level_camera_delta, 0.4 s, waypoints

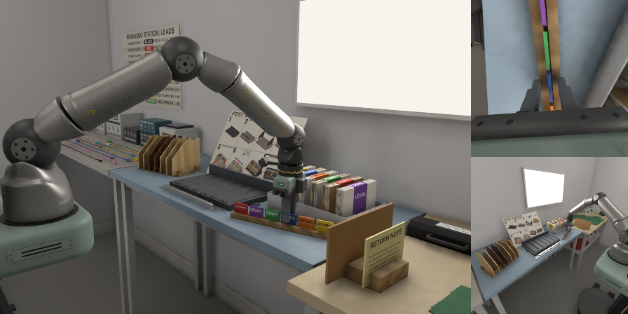R 148 400 1069, 0 100 0, 55 0 84, 27. Base. Camera 1238, 0 21 98, 100 0 0

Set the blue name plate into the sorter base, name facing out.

R500500500500500500473
